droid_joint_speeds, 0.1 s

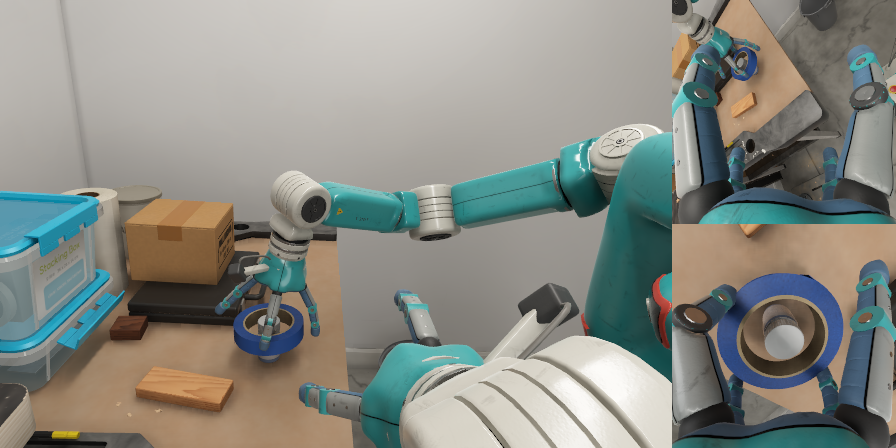R joints 49 41 -33 87 -128 97 -53, 559 -290 71, 21 -1 -98, -2 -100 0, 103, tips 0 -58 124, 81 0 120, 0 58 124, -75 0 122. L joints 55 48 -36 114 -80 64 -116, 418 60 240, -1 -81 -59, -100 1 0, 126, tips 0 73 123, 73 0 123, 0 -73 123, -73 0 123. Torso joints 419. Camera 493 325 480, -5 -93 -36, -100 3 6

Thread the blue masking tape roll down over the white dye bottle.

[-0.12, -0.05, -0.10, -0.13, -0.09, -0.24, -0.06, 0.30, 0.000, 0.000, 0.000, 0.000, 0.000, 0.000, 0.000, 0.000, 0.000, 0.000, 0.000, 0.000, 0.00, 0.00, 0.00, 0.00, 0.00, 0.00, 0.00, 0.00, 0.000, 0.000, 0.000, 0.000, 0.000, 0.000, 0.000, 0.000, 0.000, 0.000, 0.000, 0.000, 0.000]
